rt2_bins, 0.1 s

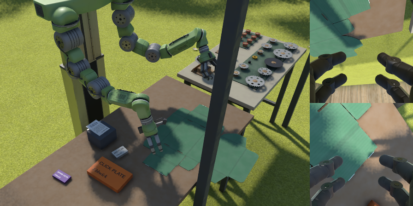R 680 -202 909, 37 2 -93, 72 -63 28, 51, tips 18 -34 146, 18 34 146, -18 34 147, -18 -34 147. L 648 356 1036, 63 -18 -76, 32 95 4, 44, tips 18 30 147, 18 -30 146, -18 -30 146, -18 30 146. Base. Camera 1312 -980 2002, -50 60 -63, 76 64 1

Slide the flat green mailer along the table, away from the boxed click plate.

0 144 131 134 135 121 116 166 128 126 129 128 133 129 128 132 129 128 123 130 144 124 117 131 130 134 171 128 127 128 128 129 128 128 129 128 128 127 128 128 128 128
